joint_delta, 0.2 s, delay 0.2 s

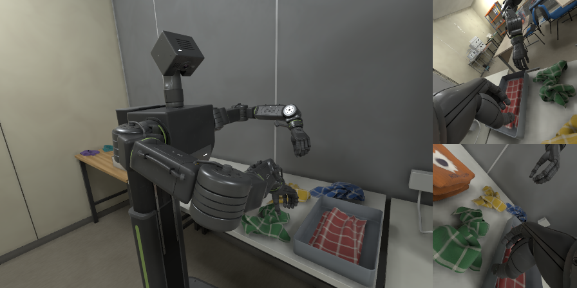R joints 81 19 -104 112 49 -45 33, 402 102 129, 11 2 -99, 27 96 5, 40, tips 12 13 105, 17 66 105, 3 66 105, -11 66 102, -23 68 91. L joints 107 94 -106 110 121 -63 -54, 411 363 252, 4 -8 -100, -47 88 -9, 14, tips 12 -26 105, 18 -53 105, 3 -53 105, -10 -53 102, -24 -54 92. Torso joints 742. Base. Camera 527 -567 547, -47 84 -25, 88 47 -6

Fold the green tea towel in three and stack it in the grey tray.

R439441450404399545468500t500500500i500500500m500501500r500500500l500500500 L500500500500500500500499t500500500m500500499l500500500 B500500500
